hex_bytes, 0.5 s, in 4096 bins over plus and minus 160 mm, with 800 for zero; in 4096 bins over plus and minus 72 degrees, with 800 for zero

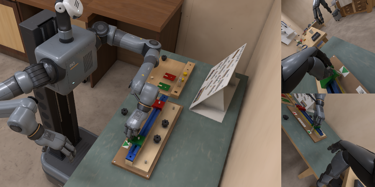R -271 998 664, 0 100 0, 100 0 -9, 96, tips 17 -13 122, 29 106 123, 6 107 125, -18 107 121. L 21 1079 829, -1 100 -4, 56 4 83, 9, tips 17 -34 124, 25 -60 124, 6 -59 125, -14 -43 56. Camera 1179, 4 70 71, 100 -6 0

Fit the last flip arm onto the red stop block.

800800800800800800000800800800800800800800800800800800800800800800800800800BF17FC86980580F7A97FE8007A88017FF800852
